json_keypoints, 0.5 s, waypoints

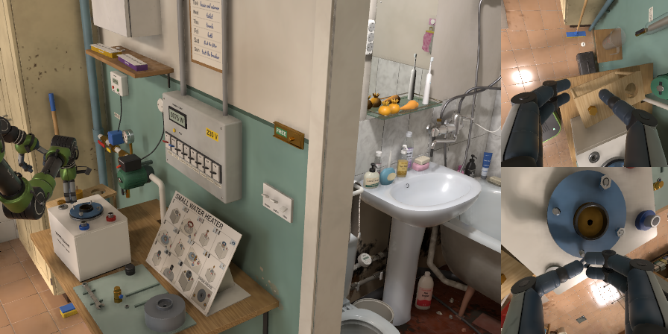R 520 138 244, -12 -20 -97, -51 -83 24, 1, tips 0 -10 129, 12 8 131, -12 8 131. L 550 439 297, 31 14 -94, 87 -44 22, 42, tips 0 30 146, 12 -28 146, -12 -29 147. Base. Camera -408 -1610 1207, 68 62 -40, 67 -74 1
{"right": {"points": [534.3, 162.7, 360.8, 525.4, 147.3, 241.6, 514.4, 129.5, 246.7], "thumb": [0.0, -10.2, 129.0], "index": [11.5, 8.3, 130.7], "middle": [-11.5, 8.4, 130.7]}, "left": {"points": [512.2, 422.3, 409.3, 576.6, 425.9, 303.6, 523.0, 452.9, 289.8], "thumb": [0.0, 30.0, 145.6], "index": [11.5, -28.5, 146.4], "middle": [-11.5, -28.9, 146.6]}, "base": [0.0, 0.0, 0.000]}

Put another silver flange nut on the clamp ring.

{"right": {"points": [542.8, 167.5, 340.9, 527.7, 144.9, 223.6, 517.8, 128.6, 229.7], "thumb": [0.0, -10.5, 128.7], "index": [11.5, 7.4, 130.2], "middle": [-11.5, 7.1, 129.9]}, "left": {"points": [512.8, 422.8, 408.9, 577.3, 426.3, 303.1, 523.4, 453.5, 289.3], "thumb": [0.0, 29.9, 145.0], "index": [11.5, -28.7, 146.4], "middle": [-11.5, -29.0, 146.7]}, "base": [0.0, -0.1, 0.000]}
